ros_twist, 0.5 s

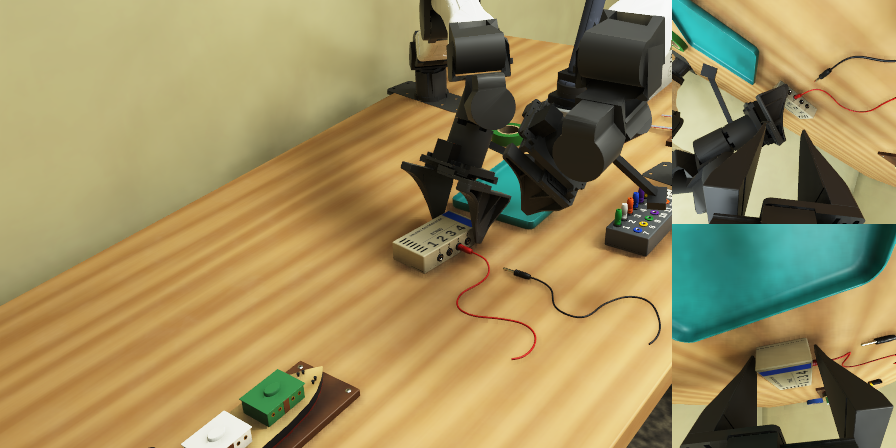R 428 124 18, 50 3 -87, -3 100 1, 75. L 431 260 118, 7 -78 -62, 88 35 -33, 45. Camera 1193 852 629, -52 -70 -49, -77 63 -8

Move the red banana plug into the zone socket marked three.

right_twist: {linear: {x: 0.001, y: 0.002, z: 0.045}, angular: {x: 0.01, y: -0.01, z: 0.00}}
right_gripper: {position: 0.074}
left_twist: {linear: {x: 0.000, y: 0.000, z: 0.000}, angular: {x: 0.00, y: 0.00, z: 0.00}}
left_gripper: {position: 0.045}
